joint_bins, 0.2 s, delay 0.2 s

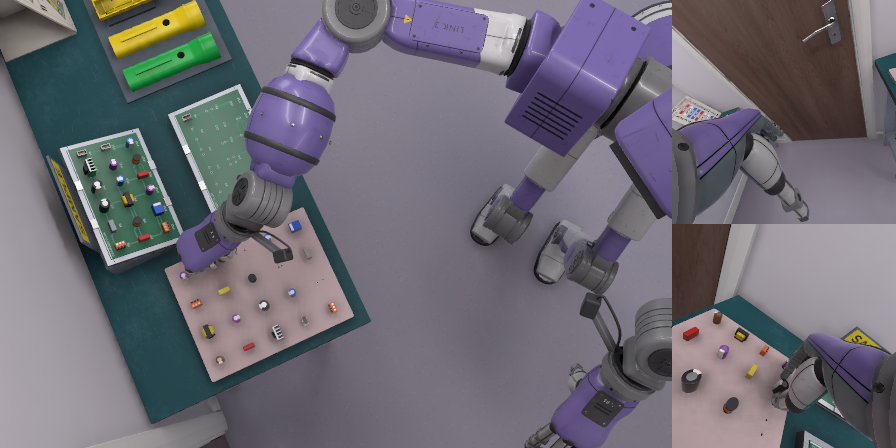R joints -43 104 64 87 59 -51 60, 570 -519 815, 3 -2 -100, 83 -55 4, 13, tips 15 27 125, 15 67 126, 7 44 74, -10 40 66. L joints 140 28 -78 113 73 -98 82, 502 20 1020, 0 0 -100, -100 0 0, 96, tips 15 12 123, 21 -106 124, 4 -106 125, -13 -107 122. Torso joints 299. Base. Camera 638 -261 2048, -18 -9 -98, -53 85 2

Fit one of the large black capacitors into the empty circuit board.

128 128 128 128 128 128 128 7 128 129 128 129 126 128 128 128 128 128 128 128 128 128 128 128 128 128 128 255 128 128 128 128 128 128 128 128 128 128 128 128 128 128 128 128
